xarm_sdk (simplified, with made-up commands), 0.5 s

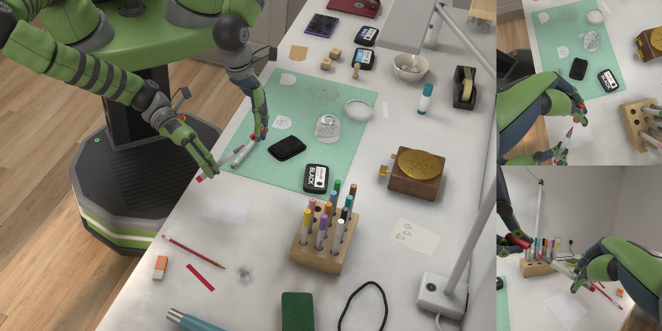R 686 -12 104, 58 40 -71, 80 -13 58, 9, tips 14 29 147, 22 53 145, 5 53 144. L 682 109 171, 63 -14 -76, 61 -52 60, 6, tips 14 -32 147, 23 -51 144, 6 -55 144. Camera 1614 -342 1097, -64 30 -70, 40 92 2
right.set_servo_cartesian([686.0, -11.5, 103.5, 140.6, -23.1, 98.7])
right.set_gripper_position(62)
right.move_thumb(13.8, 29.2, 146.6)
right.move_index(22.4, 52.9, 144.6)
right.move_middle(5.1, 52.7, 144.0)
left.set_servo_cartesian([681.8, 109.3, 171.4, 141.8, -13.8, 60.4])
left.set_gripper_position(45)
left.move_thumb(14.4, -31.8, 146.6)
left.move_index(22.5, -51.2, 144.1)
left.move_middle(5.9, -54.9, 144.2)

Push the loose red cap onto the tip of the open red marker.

right.set_servo_cartesian([686.0, -11.3, 103.5, 140.6, -23.1, 98.7])
right.set_gripper_position(0)
right.move_thumb(15.4, 49.1, 144.7)
right.move_index(20.4, 40.1, 139.1)
right.move_middle(5.1, 41.0, 137.5)
left.set_servo_cartesian([683.3, 98.5, 166.0, 145.6, -19.9, 60.5])
left.set_gripper_position(0)
left.move_thumb(16.3, -50.6, 144.6)
left.move_index(20.3, -37.6, 138.3)
left.move_middle(5.3, -44.3, 138.7)
